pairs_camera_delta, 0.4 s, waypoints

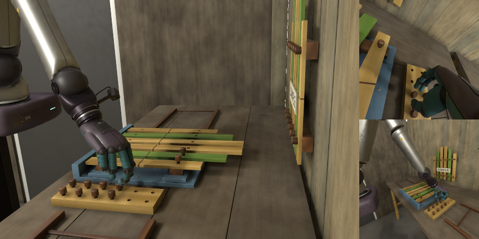R -140 129 750, 5 96 26, 78 12 -61, 23, tips 15 28 124, 24 65 125, 6 66 125, -10 40 66, -22 39 59. Base. Camera 362, -5 -96 -26

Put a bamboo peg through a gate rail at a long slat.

position x=+0 y=+12 z=+3 grip=-1 thumb thumb_x=+0 thumb_y=+0 thumb_z=+0 index index_x=+0 index_y=+0 index_z=+0 ring ring_x=+0 ring_y=+0 ring_z=+0 little little_x=+1 little_y=+0 little_z=-1
